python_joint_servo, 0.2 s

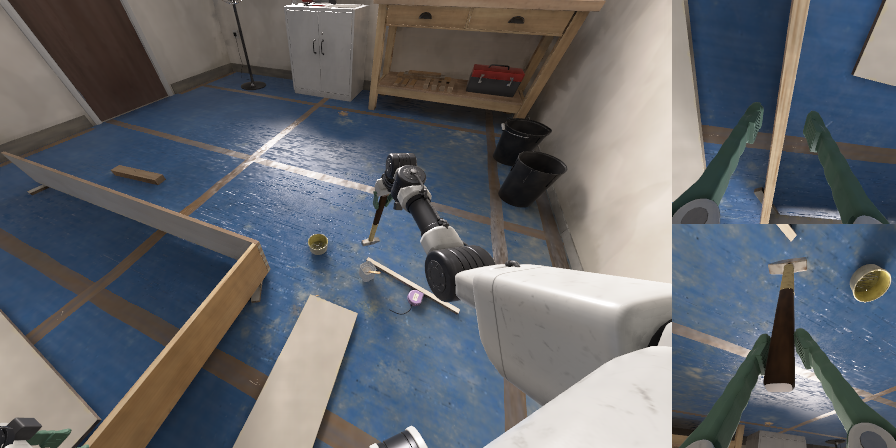R joints 87 7 10 58 4 -78 -13, 878 -448 370, 34 -8 -94, 7 100 -6, 25. L joints 65 64 -35 95 -77 -26 58, 513 530 299, 0 0 -100, 71 70 0, 50. Torso joints 16. Head -22 48. Camera 326 -30 989, 62 -25 -74, -37 -93 0
right.servo_j([1.522, 0.129, 0.171, 1.015, 0.078, -1.357, -0.231])
right.gripper.move(0.025)
left.servo_j([1.142, 1.116, -0.612, 1.662, -1.342, -0.452, 1.021])
left.gripper.move(0.050)
torso.move(0.016)
head.move(-0.383, 0.838)

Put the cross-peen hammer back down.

right.servo_j([1.511, 0.061, 0.117, 1.027, 0.178, -1.268, -0.176])
right.gripper.move(0.000)
left.servo_j([1.140, 1.117, -0.611, 1.663, -1.339, -0.450, 1.020])
